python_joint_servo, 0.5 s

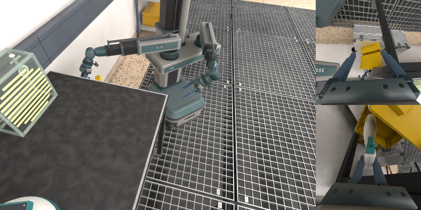R joints 105 90 84 17 -62 -33, -69 -849 712, 12 -51 -85, 97 24 0, 24. L joints -35 43 74 42 -89 -89, 389 -259 738, -36 -56 -74, 84 -54 0, 80. Torso joints 426. Camera 1017 -892 1662, -52 35 -78, 51 86 3
right.servo_j([1.832, 0.090, 0.084, 0.290, -1.085, -0.577])
right.gripper.move(0.024)
left.servo_j([-0.604, 0.043, 0.074, 0.734, -1.549, -1.550])
left.gripper.move(0.080)
torso.move(0.426)

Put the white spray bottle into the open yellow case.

right.servo_j([1.836, 0.109, 0.104, 0.355, -1.231, -0.857])
right.gripper.move(0.000)
